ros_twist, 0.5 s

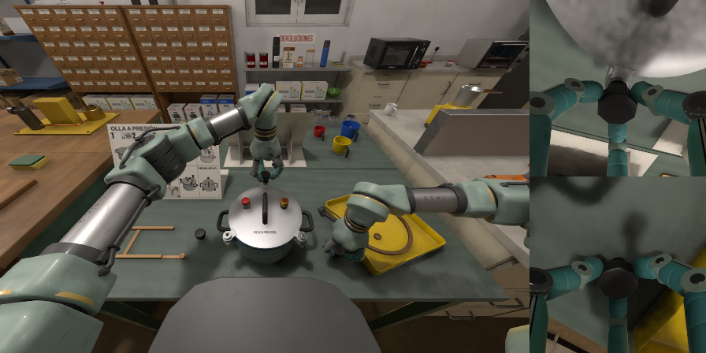R 358 -232 29, 0 0 -100, 26 -97 0, 31, tips 0 -23 146, 20 11 146, -20 12 146. L 555 -4 168, 0 0 -100, -76 65 0, 30, tips 0 22 146, 20 -12 146, -20 -12 146. Base. Head 0 42. Camera 109 -2 570, 74 0 -68, 0 -100 0

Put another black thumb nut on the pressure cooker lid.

right_twist: {linear: {x: 0.000, y: 0.001, z: 0.047}, angular: {x: 0.00, y: 0.00, z: 0.23}}
right_gripper: {position: 0.016}
right_thumb: {thumb_x: 0.000, thumb_y: 0.001, thumb_z: -0.002}
right_index: {index_x: -0.002, index_y: 0.000, index_z: -0.001}
right_middle: {middle_x: 0.004, middle_y: -0.002, middle_z: -0.002}
left_twist: {linear: {x: 0.000, y: 0.000, z: 0.000}, angular: {x: 0.00, y: 0.00, z: 0.00}}
left_gripper: {position: 0.015}
left_thumb: {thumb_x: 0.000, thumb_y: 0.000, thumb_z: 0.000}
left_index: {index_x: 0.000, index_y: 0.000, index_z: 0.000}
left_middle: {middle_x: 0.000, middle_y: 0.000, middle_z: 0.000}
cmd_vel: {linear: {x: 0.000, y: 0.000}, angular: {z: 0.000}}
head: {pan: 0.00, tilt: 0.00}
